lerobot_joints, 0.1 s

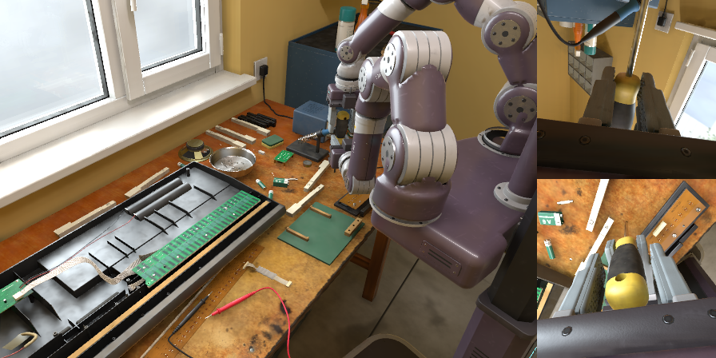R joints -17 28 22 92 0 38 -130, 457 -70 973, 0 0 -100, -54 -84 0, 50. L joints -33 34 77 72 0 -89 0, 454 -68 931, 84 -55 -6, 55 84 0, 26. Torso joints 751. Base. Camera -272 793 1553, 63 -52 -57, -62 -79 4
{"right_j1.pos": -16.8, "right_j2.pos": 28.1, "right_j3.pos": 22.2, "right_j4.pos": 91.7, "right_j5.pos": -0.1, "right_j6.pos": 37.9, "right_j7.pos": -130.4, "right_grip.pos": 53, "left_j1.pos": -33.1, "left_j2.pos": 34.2, "left_j3.pos": 76.9, "left_j4.pos": 71.6, "left_j5.pos": -0.1, "left_j6.pos": -89.4, "left_j7.pos": 0.2, "left_grip.pos": 28, "t1.pos": 751.4, "forward.pos": 0.0, "left.pos": 0.0, "turn_left.pos": 0.0}

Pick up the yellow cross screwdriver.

{"right_j1.pos": -16.8, "right_j2.pos": 28.3, "right_j3.pos": 22.3, "right_j4.pos": 91.6, "right_j5.pos": -0.1, "right_j6.pos": 37.7, "right_j7.pos": -130.4, "right_grip.pos": 53, "left_j1.pos": -33.1, "left_j2.pos": 34.2, "left_j3.pos": 76.9, "left_j4.pos": 71.6, "left_j5.pos": -0.1, "left_j6.pos": -89.5, "left_j7.pos": 0.2, "left_grip.pos": 0, "t1.pos": 751.4, "forward.pos": 0.0, "left.pos": -0.1, "turn_left.pos": 0.0}
